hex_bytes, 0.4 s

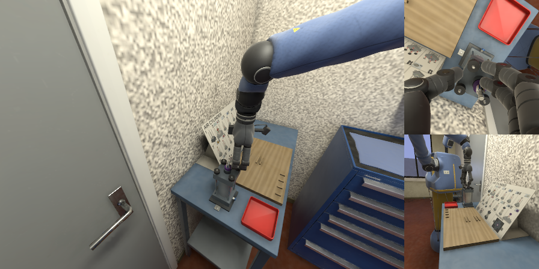R 138 399 416, 0 100 1, -14 1 -99, 28, tips 0 -26 176, 15 25 178, -15 25 178. Base. Camera 619, 0 56 83, 100 0 0

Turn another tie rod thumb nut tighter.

5848F667E8038043A6D108008008008008008008007F3802801801803
